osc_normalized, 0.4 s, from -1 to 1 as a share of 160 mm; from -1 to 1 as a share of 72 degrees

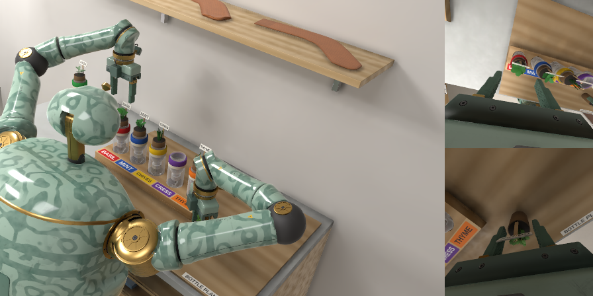R 397 -191 69, 0 1 -100, -52 -86 -1, 55. L 525 279 261, 1 0 -100, 4 -100 0, 70. Base. Camera -401 -712 929, 73 45 -52, 59 -79 15

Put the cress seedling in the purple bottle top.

[-0.003, 0.000, -0.001, 0.000, 0.000, 0.000, 0.13, 0.000, 0.000, 0.000, 0.000, 0.000, 0.000, -0.27, 0.000, 0.000, 0.000]
